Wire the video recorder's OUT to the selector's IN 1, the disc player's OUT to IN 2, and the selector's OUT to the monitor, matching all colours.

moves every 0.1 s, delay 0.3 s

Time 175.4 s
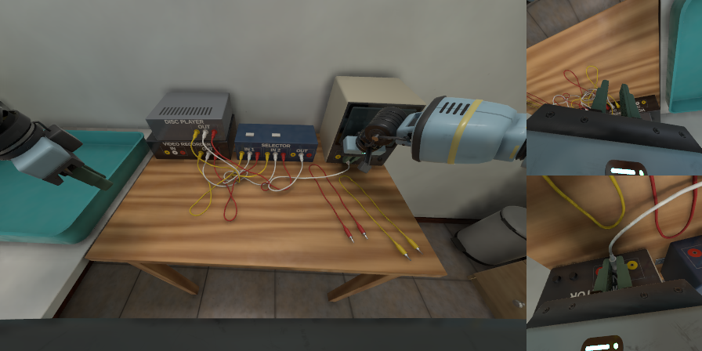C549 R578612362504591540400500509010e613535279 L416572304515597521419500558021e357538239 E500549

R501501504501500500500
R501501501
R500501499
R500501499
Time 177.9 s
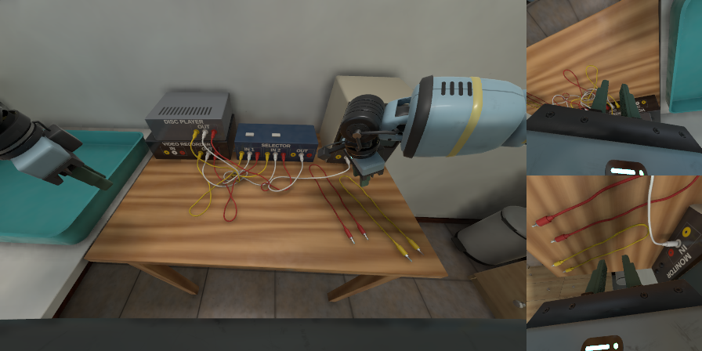C549 R570598323541591498505500600028e607526280 L416572304515597520419500558021e357538238 E500549

R486508464500548500500
R487511467499544500500
R488513471499539500500
R491516478499529500500
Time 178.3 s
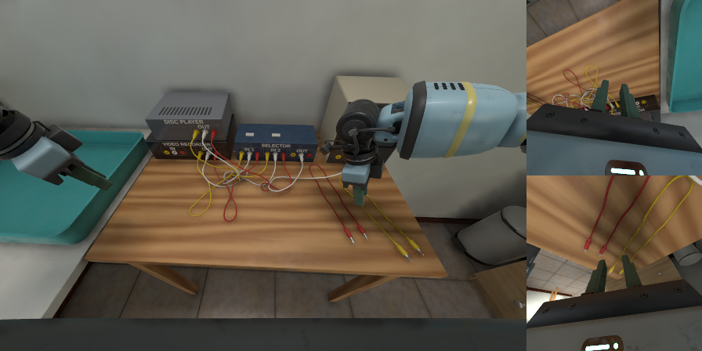C549 R564600308529592472570500571028e609528279 L416573304515597520419500558021e357538238 E500549

R494517487500518500500
R497514494500509500500
R499506498
R500501500500501500500
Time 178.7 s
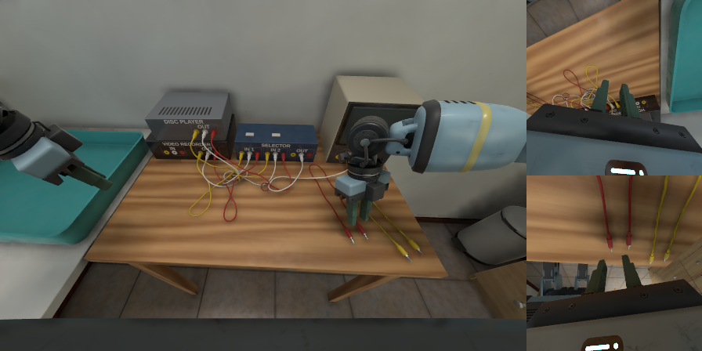C549 R560605297513591462595500532028e614531276 L416572304515597520419500558021e357538238 E500549

R500500500
hold
R500503500
R500507501
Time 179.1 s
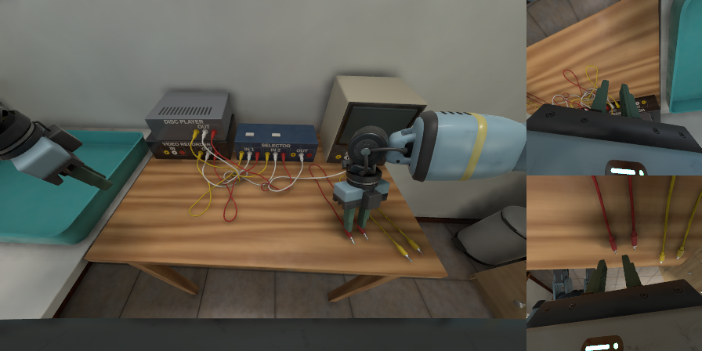C549 R559609296509591461597500523028e615533276 L416572304515597520419500558021e357538238 E500549

R501512502
R501517503
R501519502
R500518501
